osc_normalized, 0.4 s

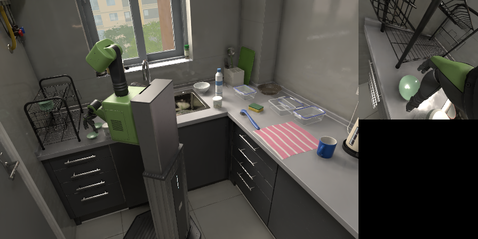R 539 -227 891, 0 0 -100, 96 -27 0, 96, tips 15 -8 124, 24 102 125, 6 103 126, -10 40 66. Base. Camera -552 796 1710, 34 -79 -51, -94 -34 -8

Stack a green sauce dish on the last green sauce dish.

[0.012, 0.000, -0.085, 0.000, 0.000, 0.000, -1.00, 0.000, 0.000, 0.000, 0.000, 0.000, 0.000, 0.000, 0.000, 0.000, 0.000, 0.000, 0.000, 0.000, 0.000, 0.000]
